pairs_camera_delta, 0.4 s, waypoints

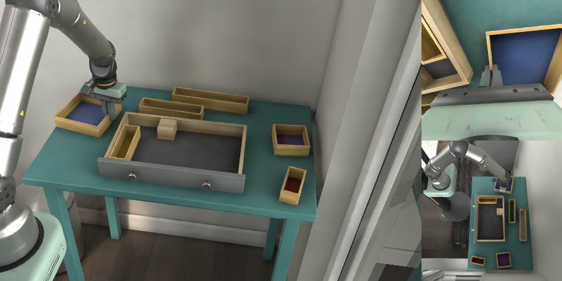R -316 -77 1404, -4 76 64, -95 -23 21, 4. Camera 884, 4 -77 -64

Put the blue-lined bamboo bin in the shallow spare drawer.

position x=+2 y=-26 z=-22 rotation rx=+0.0 ry=-0.1 rz=-0.4 grip=-4
